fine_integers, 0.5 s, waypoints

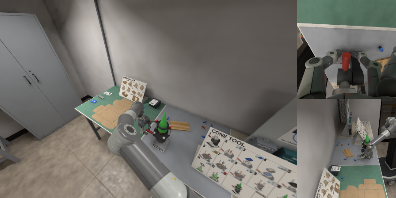R 544 345 96, -4 -31 -95, 96 -26 5, 25, tips 0 -26 175, 30 125 156, 0 23 178, -30 125 157. Base. Camera 23 181 905, 75 22 -62, 28 -96 0
54389,34483,9598,23057,17543,-3249,2498,0,-2555,17536,3034,12531,15638,0,2274,17771,-3034,12495,15670,0,0,0

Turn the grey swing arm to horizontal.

54388,34483,9601,23055,17544,-3250,1151,0,-1942,17534,3034,12575,15610,0,1532,17772,-3034,12461,15706,1,1,-1
